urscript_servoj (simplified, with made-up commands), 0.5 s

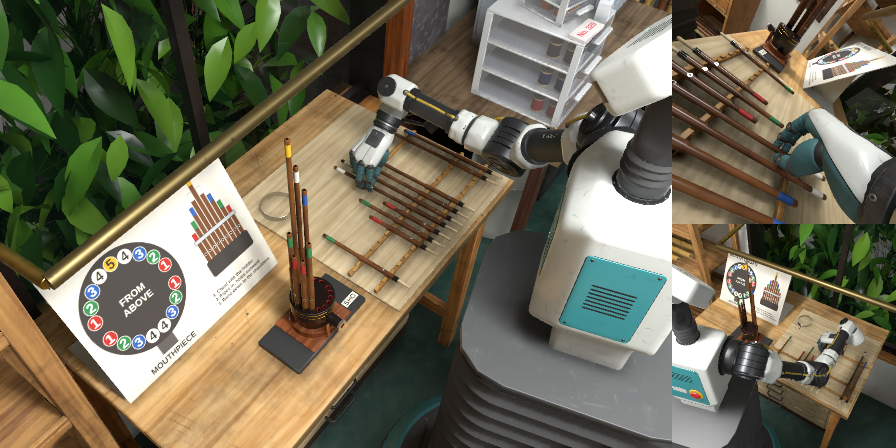R joints 29 34 61 75 -92 -88, 473 -380 29, 4 14 -99, 26 95 14, 4, tips 15 37 124, 24 56 126, 7 56 126, -10 40 59, -21 40 54. Torso joints 360. Base. Camera 145 643 1136, 24 -60 -76, -93 -38 0
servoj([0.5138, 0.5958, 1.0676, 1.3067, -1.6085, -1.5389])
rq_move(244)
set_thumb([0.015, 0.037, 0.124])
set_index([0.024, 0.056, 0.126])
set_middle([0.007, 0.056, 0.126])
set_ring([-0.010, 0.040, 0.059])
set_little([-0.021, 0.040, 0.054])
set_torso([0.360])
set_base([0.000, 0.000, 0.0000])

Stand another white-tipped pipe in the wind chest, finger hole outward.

servoj([0.4863, 0.6388, 1.1957, 1.3408, -1.6321, -1.4395])
rq_move(255)
set_thumb([0.016, 0.051, 0.120])
set_index([0.023, 0.048, 0.123])
set_middle([0.006, 0.051, 0.123])
set_ring([-0.011, 0.042, 0.056])
set_little([-0.021, 0.041, 0.052])
